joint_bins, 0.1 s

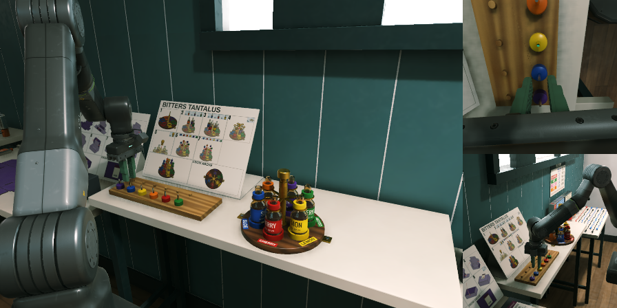R joints -43 46 76 0 58 129, 508 331 71, 0 0 -100, -100 -7 0, 20. Torso joints 476. Base. Camera -147 -441 494, 81 47 -35, 49 -87 -2

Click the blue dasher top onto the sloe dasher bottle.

128 131 129 128 124 128 47 128 128 128 128
